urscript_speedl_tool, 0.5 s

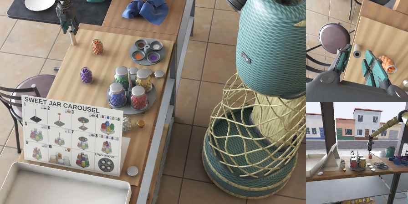R -453 1467 1565, 0 100 -1, 98 0 -21, 40. Base. Camera 2388, -2 80 60, 100 3 0

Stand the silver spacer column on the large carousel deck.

speedl(in_tool([0.001, 0.000, 0.046, 0.00, 0.00, 0.00]), a=5)
rq_move(163)
set_base([0.000, 0.000, 0.000])
